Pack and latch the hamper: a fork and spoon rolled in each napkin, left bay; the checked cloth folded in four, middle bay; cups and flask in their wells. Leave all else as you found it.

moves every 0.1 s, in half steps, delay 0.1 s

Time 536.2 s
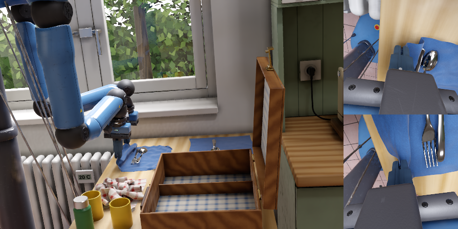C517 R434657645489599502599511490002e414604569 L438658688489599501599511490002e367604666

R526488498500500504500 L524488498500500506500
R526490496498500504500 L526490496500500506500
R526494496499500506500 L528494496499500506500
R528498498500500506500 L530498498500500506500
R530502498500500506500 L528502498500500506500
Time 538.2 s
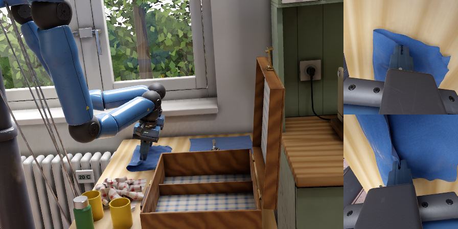C517 R457660643476597502597524490002e421604579 L460663686476597502597524490002e396599671

R500500500500500502510 L500500500500500502510
hold
hold
hold
hold
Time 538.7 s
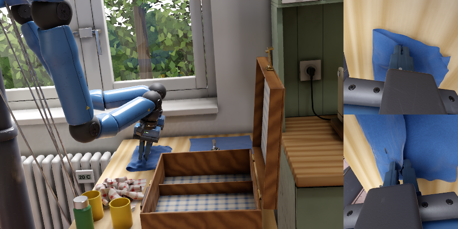C517 R457660643476597502596525490012e421604579 L460663686476597502596525490007e396599671

hold
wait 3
R502498500 L504500500
R506500500 L510500499
R512502497 L514502499
R518502497 L518504499
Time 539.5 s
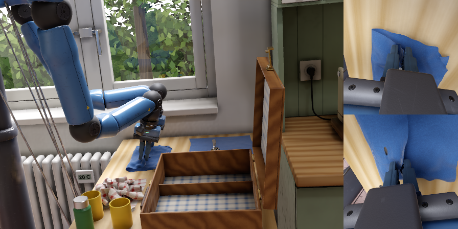C517 R458660643476597502596525490012e422604579 L461663686475597502596525490012e397598671

R518506499 L520504498500500498500
R516512499500500496500 L518506497500500496500
R516514497500500494500 L518506497500502494500
R516510495500500494500 L520504496499502492500
R520506494499500492500 L520500494499500492500
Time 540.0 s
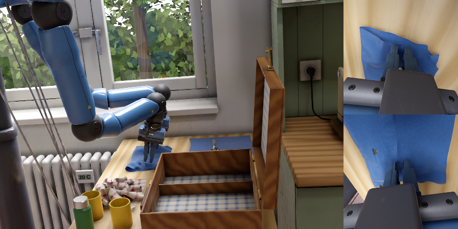C517 R462663642478597502597523490012e423603580 L466664685478597502597522489012e401597671

R520504494499500490500 L520498494499500490500
R516502495499500490500 L518498495499500490500
R510500497499500492500 L510498497
L504498498500500496500
R502500500
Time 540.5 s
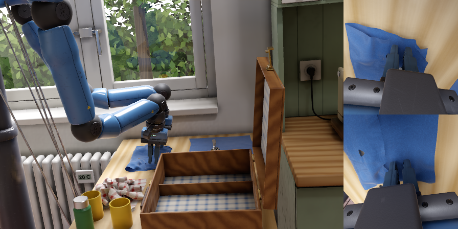C517 R467664641485599501598515490012e423603580 L471664684485599502598515489012e401597671

L500500500
hold
R500498500500500500524 L502498500500500500524
R506492498500500496500 L506492498500498498500
R513486493499500492500 L513486493500498494500
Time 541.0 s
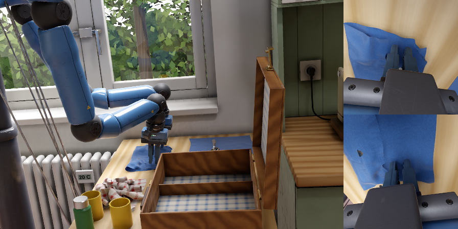C517 R467664641486599501598514490012e423603580 L471664684486599502598514489012e401597671

R525484486499502490500 L523484486499500490500
R533486483499502486500 L531484481499500486500
R537492481499500486500 L538490479499500486500
R537500481499500488500 L536500477499500488500
R529504484499500492500 L529504482499500492500
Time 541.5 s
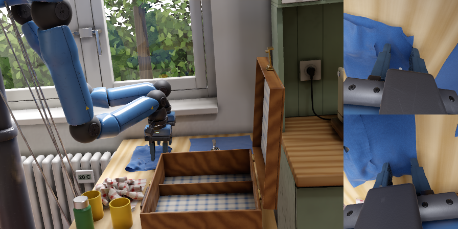C517 R474661637496600501599504489036e422604578 L478661680496600501599504490036e401597670

R517506489 L517506489500500496500
R508502495500500498500 L507502493
hold
hold
hold
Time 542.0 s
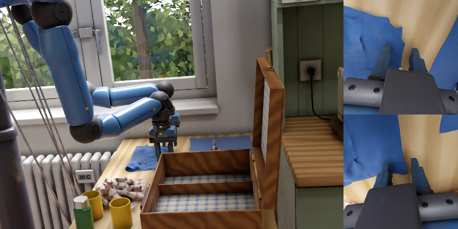C517 R478661635500600501599500489036e422604578 L482662677499600500599501490036e403596669

hold
hold
R500506500 L500504500
R500510500 L500510498
R500514498 L500514498
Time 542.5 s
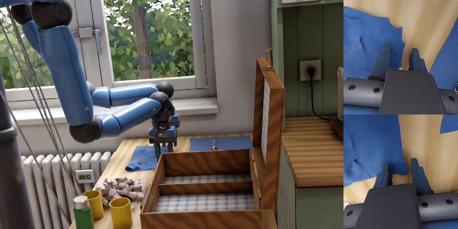C517 R478662635500600501599500489036e422604578 L482662677499600500599501490036e403596669

R502518498498498500500 L500518498
R502516498 L500516498500500498500
R500510500 L502510498
hold
R500500500
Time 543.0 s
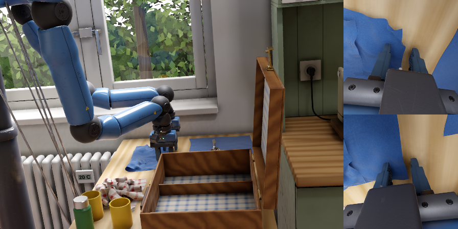C517 R479666634500600500599500490036e422604578 L483666676500600500599500490036e403596669

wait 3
R500502500 L500502500
R500504500
R500504500 L500502500
R500504500
R498506500 L500502500
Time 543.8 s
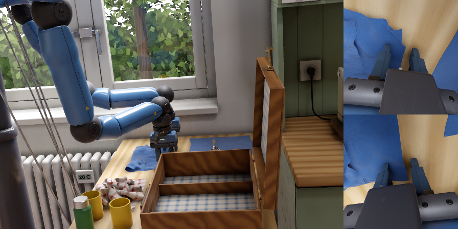C517 R479667634500600500599500490036e422604578 L483666676500600500599500490036e404596669

hold
R500504500 L500504500
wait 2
R500504500500500500497 L498504500500500500497
L498504500500500500496
hold
R500504500500500498497
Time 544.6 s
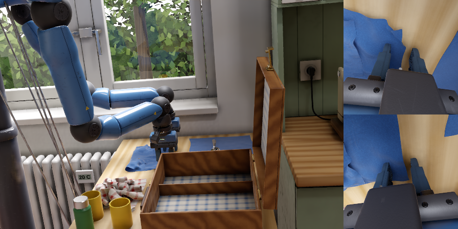C517 R479667634499600500599501490033e423604578 L483667676500600500599500490035e404596669

L500504500500500500497
R500504500500500500497
L502504500500500500497
R502504500500500500497
L500504500500500500497
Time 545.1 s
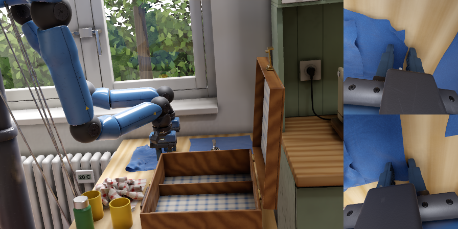C517 R478667635500600500599500490027e423604578 L482667676500600500599500490026e404596669

R502506500500500498497
L500504500500500500497
R500506498500500500497
L500506500500500500497
R502508498500500500497
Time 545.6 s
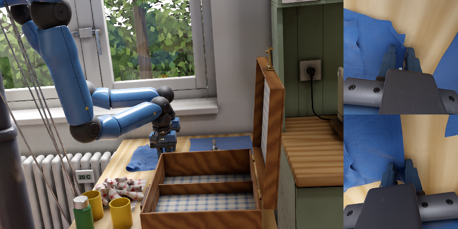C517 R479667635500600500599500490019e423604578 L482667676500600500599500490021e404596669

L500506500500500500497
R502506500500500500497
L502506500500500500497
R502506500500500498497
L500506500500500500497
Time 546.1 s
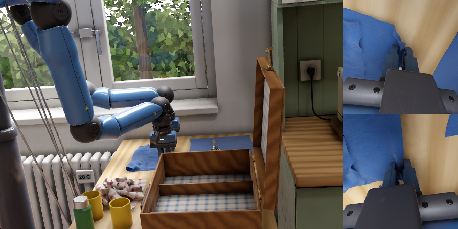C517 R478667635499600500599501490014e423604578 L482667676500600500599500490014e404596669

R502508498500500500497
L500506500500500500497
R502506498500500500497
L500506500500500500497
hold
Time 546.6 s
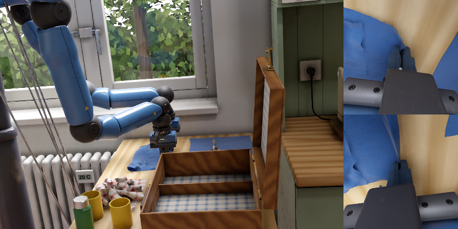C517 R479667635500600500599500490002e423604578 L482667676500600500599500490007e404596669

R500508500
hold
R498508500 L498506502
hold
R496506498 L496508500
hold
R496508500 L494506500
